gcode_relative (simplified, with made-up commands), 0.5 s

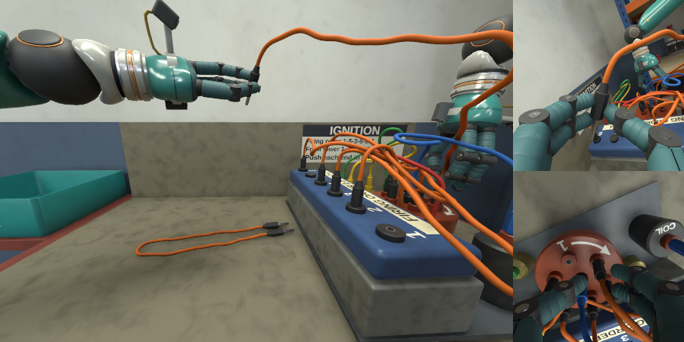R 484 -380 982, -5 19 -98, -93 35 11, 25, tips 0 -21 145, 12 21 147, -12 21 147. L 521 -16 1146, 36 -93 4, -81 -34 -48, 8, tips 0 13 145, 12 -12 146, -12 -13 146. Base. Head -4 13. Camera 201 -7 1071, 97 -7 -23, -7 -100 0

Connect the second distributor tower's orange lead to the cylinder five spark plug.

T1 G91 G1 X-4.2 Y-26.8 Z98.2 A-4.5 B-2.0 C4.9 S25.0
T2 G91 G1 X0.0 Y0.0 Z0.0 A0.0 B0.0 C0.0 S0.0
